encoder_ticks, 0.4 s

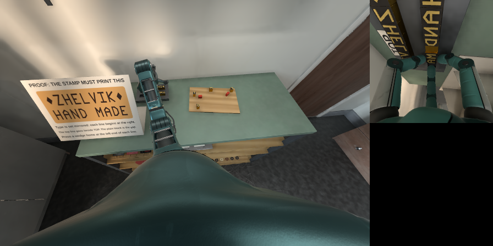R joints -13 46 78 -9 -87 -133, 655 166 44, 9 37 -93, -88 47 10, 21, tips 0 -23 151, 20 11 151, -9 5 147. Torso joints 501. Base. Camera 97 -7 599, 50 -5 -86, -11 -99 0
1899,2575,2941,1942,1062,536,21,0,-23,151,20,11,151,-9,5,147,501,0,0,2048

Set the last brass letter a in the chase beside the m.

1911,2595,2964,1955,1016,524,24,0,-23,151,22,13,152,-13,7,149,501,0,0,2048
